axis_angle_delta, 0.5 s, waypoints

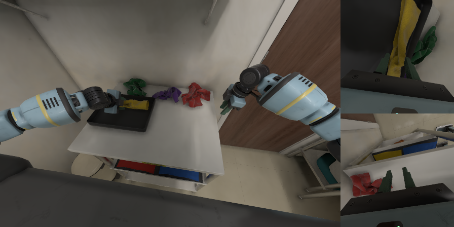R 601 -198 90, 9 16 -98, -100 2 -8, 29. L 597 347 56, 64 0 -77, 77 -1 64, 41. Base. Head 8 50. Camera 177 11 517, 64 9 -76, 15 -99 0

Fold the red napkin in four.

right position: 0.0 0.0 0.0
left position: -3.7 0.0 5.0; rotation: -0.01 1.00 0.00 14.2
base: 0.0 0.0 0.0
